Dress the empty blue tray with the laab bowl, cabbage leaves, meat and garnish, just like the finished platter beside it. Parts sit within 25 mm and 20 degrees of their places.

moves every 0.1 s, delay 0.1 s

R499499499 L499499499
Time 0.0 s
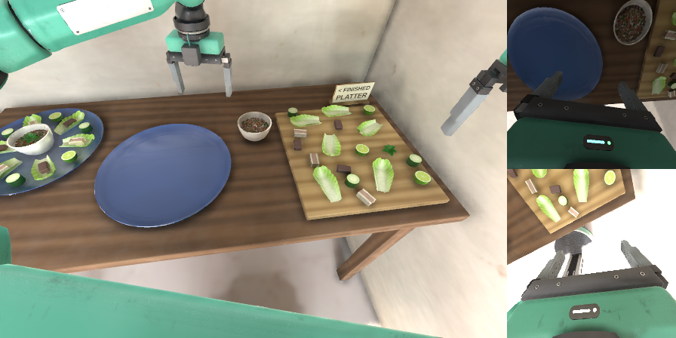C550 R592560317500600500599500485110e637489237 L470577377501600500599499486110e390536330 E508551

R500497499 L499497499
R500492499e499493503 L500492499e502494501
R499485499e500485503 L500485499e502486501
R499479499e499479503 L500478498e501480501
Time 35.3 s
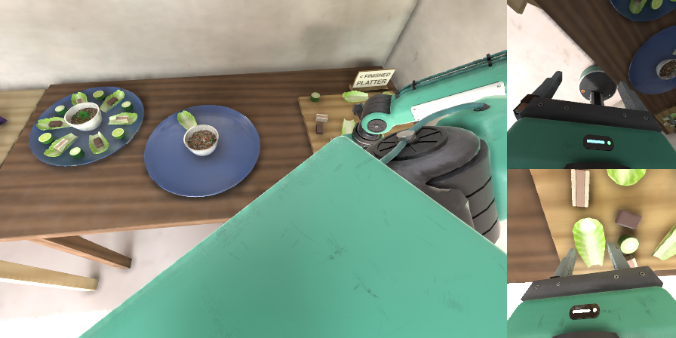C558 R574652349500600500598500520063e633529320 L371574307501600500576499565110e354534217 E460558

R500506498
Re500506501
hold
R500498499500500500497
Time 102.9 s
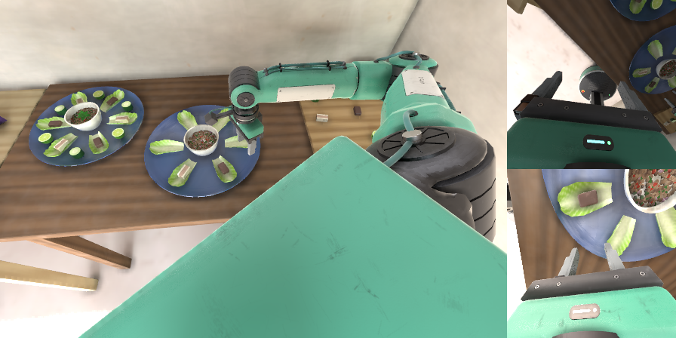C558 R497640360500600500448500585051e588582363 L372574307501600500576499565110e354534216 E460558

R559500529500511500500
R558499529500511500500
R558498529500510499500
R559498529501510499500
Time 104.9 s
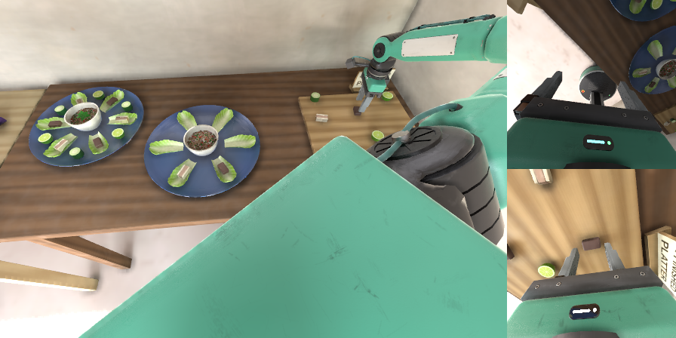C558 R599647413500600500510500599051e625544336 L371574307501600500576499565110e353534216 E460558

hold
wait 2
R499498498
R498498498
hold
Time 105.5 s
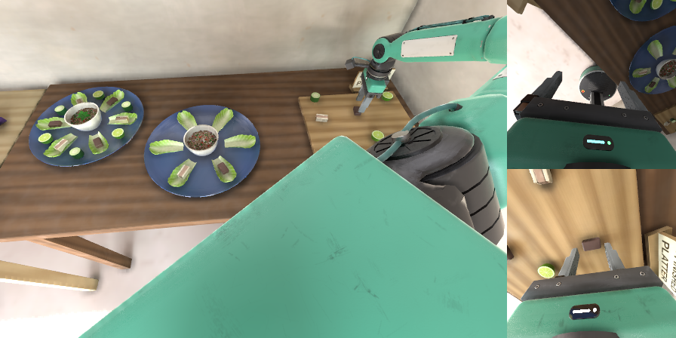C558 R599648413500600500510500599051e625544337 L371574307501600500576499565110e353534216 E460558

hold
hold
R500507499500498500500
R500516499
R500517499500498500500
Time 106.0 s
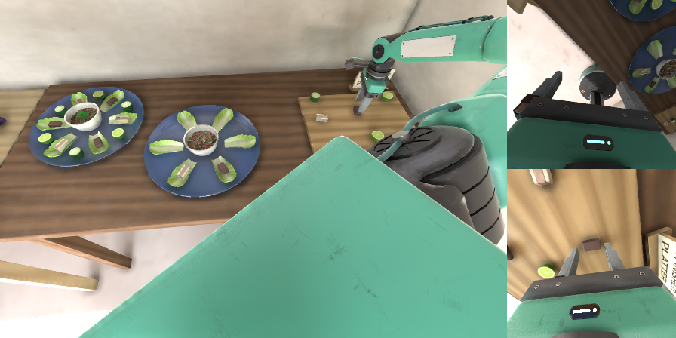C558 R599648413500600500510500600051e625545337 L371574307501600500576499565110e353534216 E460558

R500511499
R500505499
hold
hold
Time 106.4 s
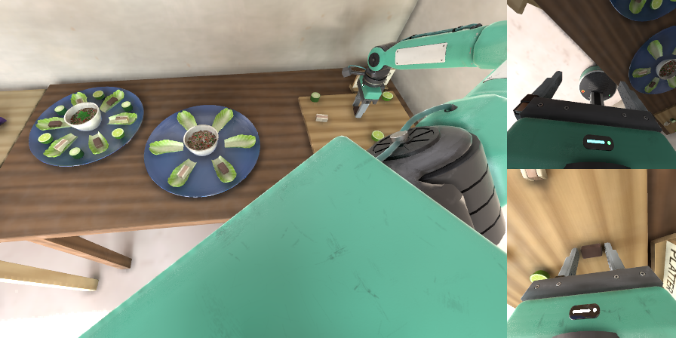C558 R599655413500600500507500600051e624547339 L371574307501600500576499565110e353534216 E460558

R500499498500500500497
R500499498500500500496
hold
R500498499500500500497
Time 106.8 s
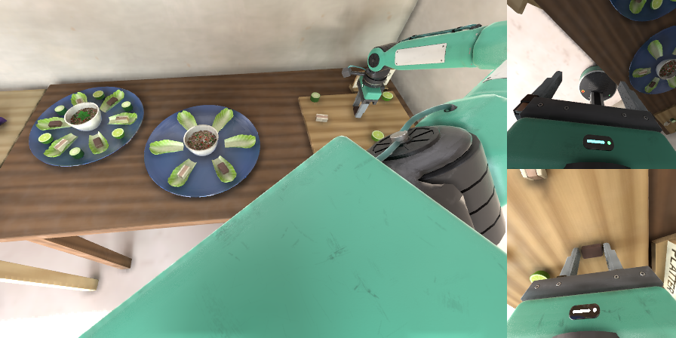C558 R599655413500600500507500600047e624547339 L371574307501600500576499565110e353534216 E460558

hold
R500498499500500500497
hold
R500499499501500500497
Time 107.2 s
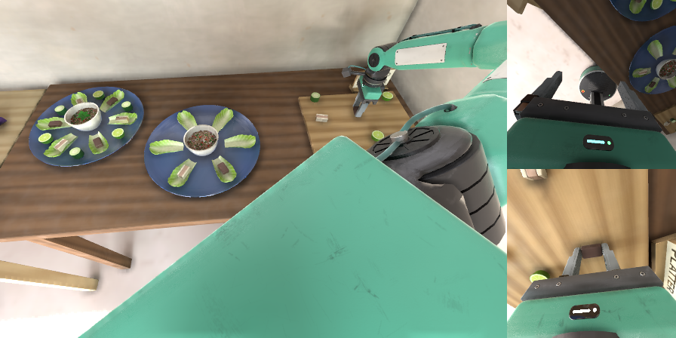C558 R599655413500600500507500600041e624547339 L371574307501600500576499565110e353534216 E460558

hold
hold
R500497499
R500489499
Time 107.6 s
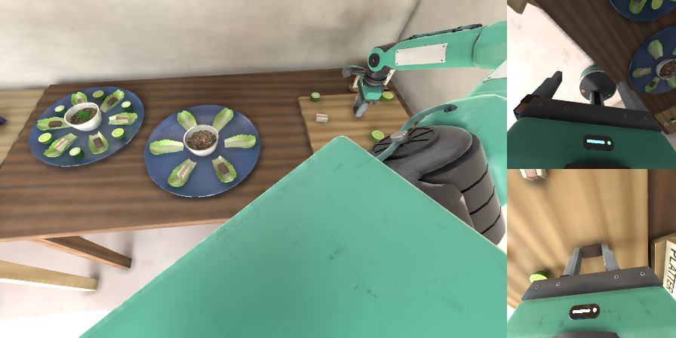C558 R599655413500600500507500600039e624547339 L371574307501600500576499565110e353534216 E460558

R500479498500500500497
R500476498500500500496
R499480499500500500508
R499489499
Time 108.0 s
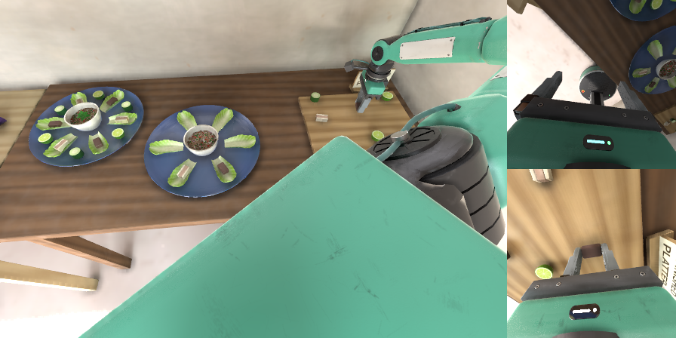C558 R599648413500600500507500600038e625544337 L371574307501600500576499565110e353534216 E460558

hold
R500498499
hold
hold
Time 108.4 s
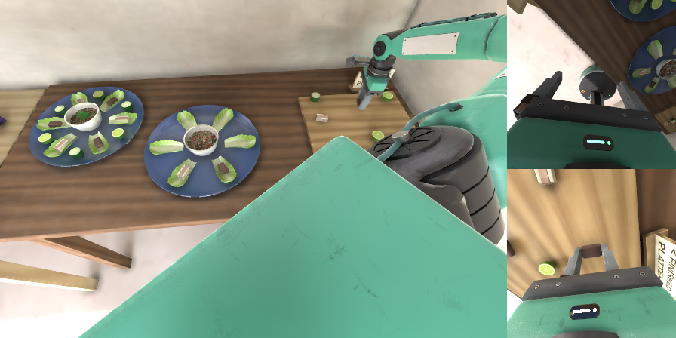C558 R599646413500600500507500600039e625543336 L371574307501600500576499565110e353534216 E460558

hold
R488494498500502500500
R473489497500503500500
R455487495500504500500
R443487493500504500500
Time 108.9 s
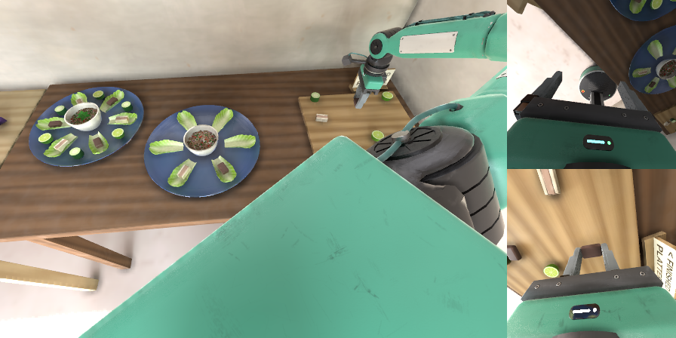C558 R593644412500600500510500600039e625544336 L371574307501600500576499565110e353534216 E460558

R435490493500505500500
R433493493500505501500
R432497493500505501500
R432498493500506500500
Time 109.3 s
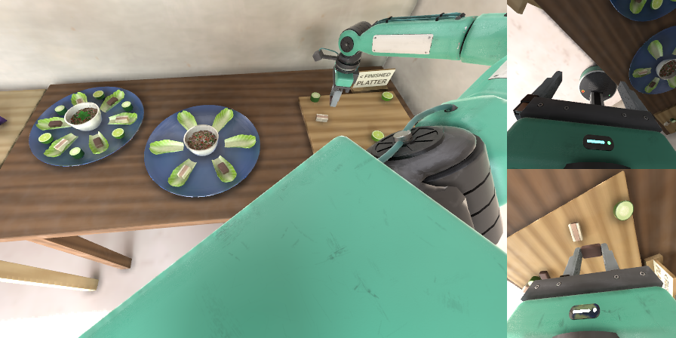C558 R567640410500600500516500599039e622550342 L371574307501600500576499565110e354534216 E460558

R431499493500506500500
R431499493500505501500
R431499493500505501500e463532527
R432499493500505500500e458530527
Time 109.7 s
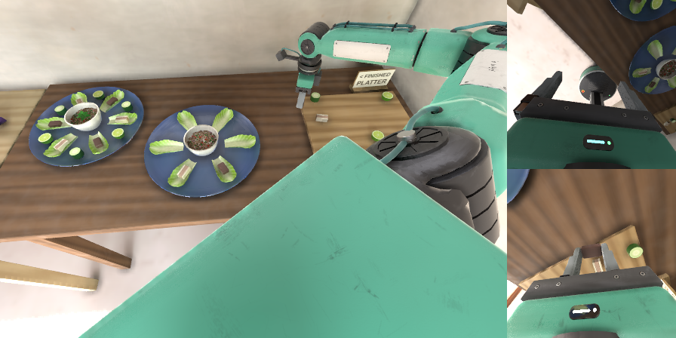C558 R538640408500600500524500597039e611564352 L372574307501600500576499565110e354534216 E460558

R432499493500505500500e452529527
R433500493500505500500
R432499493500505501500
R432499493500506501500
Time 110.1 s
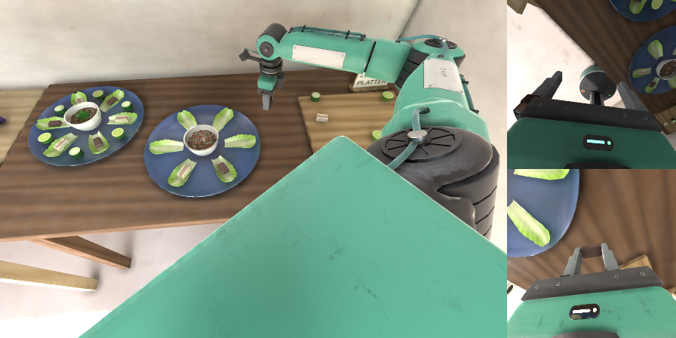C558 R509640405500600500532500595039e592576363 L372574307501600500576499565110e354534216 E460558

R432500493501506500500
R434503493501505500500
R447514494500504500500
R464527496500503501500
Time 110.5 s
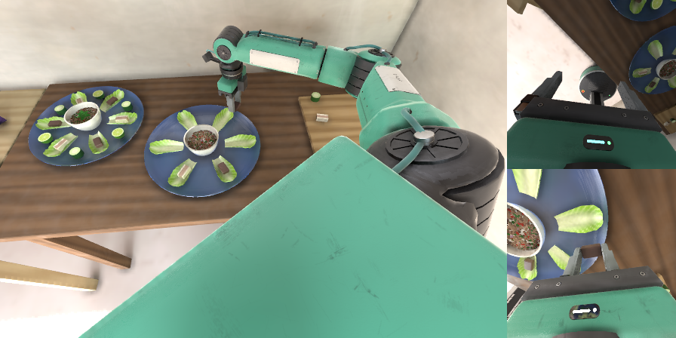C558 R480640403500600500539500592039e568585369 L372574307501600500576499565110e354534216 E460558

R483533498e480514498
R496531499e491511497
R501524499e494508498
R501516498
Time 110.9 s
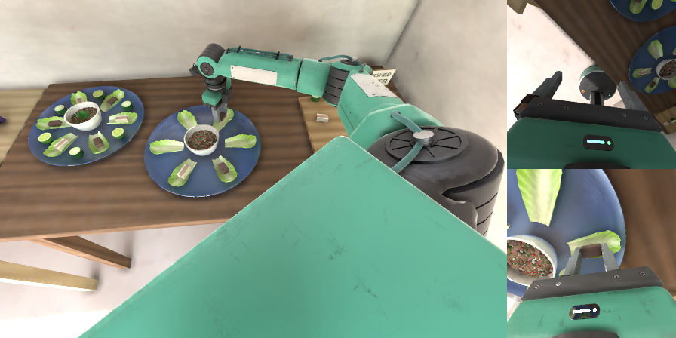C558 R470653402500600500542500591039e558590369 L372574307501600500576499565110e354534216 E460558

R501506499
hold
hold
hold
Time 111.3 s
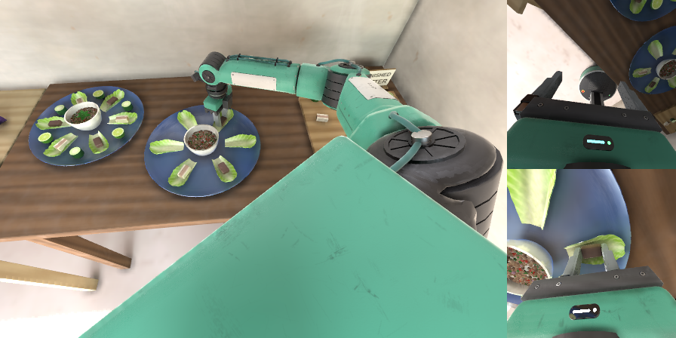C558 R470657402500600500542500591039e558592369 L372574307501600500576499565110e354534216 E460558

R501500500500500499510
R501500500500500499509
hold
hold
R500492498
